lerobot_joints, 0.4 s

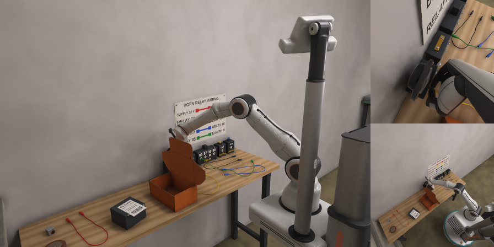R joints -20 44 77 -23 57 103, 749 262 39, 20 57 -79, 8 -82 -57, 0, tips 25 54 154, 26 78 157, 9 64 88, -14 62 79, -31 60 72. Torso joints 480. Base. Camera -528 894 761, 83 -48 -28, -51 -86 -5
{"j1.pos": -20.2, "j2.pos": 44.0, "j3.pos": 77.0, "j4.pos": -22.9, "j5.pos": 56.8, "j6.pos": 102.7, "grip.pos": 0, "thumb_x.pos": 24.7, "thumb_y.pos": 53.6, "thumb_z.pos": 154.1, "index_x.pos": 26.0, "index_y.pos": 78.3, "index_z.pos": 156.6, "middle_x.pos": 9.2, "middle_y.pos": 64.4, "middle_z.pos": 88.4, "ring_x.pos": -14.5, "ring_y.pos": 61.7, "ring_z.pos": 79.3, "little_x.pos": -31.5, "little_y.pos": 59.8, "little_z.pos": 71.8, "t1.pos": 479.8, "forward.pos": 0.0, "left.pos": 0.0, "turn_left.pos": 0.0}

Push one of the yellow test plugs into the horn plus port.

{"j1.pos": -20.0, "j2.pos": 45.1, "j3.pos": 75.0, "j4.pos": -23.0, "j5.pos": 57.7, "j6.pos": 102.0, "grip.pos": 0, "thumb_x.pos": 28.5, "thumb_y.pos": 80.7, "thumb_z.pos": 137.1, "index_x.pos": 32.0, "index_y.pos": 51.3, "index_z.pos": 137.6, "middle_x.pos": 9.2, "middle_y.pos": 64.5, "middle_z.pos": 88.6, "ring_x.pos": -14.6, "ring_y.pos": 61.8, "ring_z.pos": 79.0, "little_x.pos": -30.7, "little_y.pos": 59.8, "little_z.pos": 72.1, "t1.pos": 479.8, "forward.pos": 0.2, "left.pos": 0.0, "turn_left.pos": 0.0}
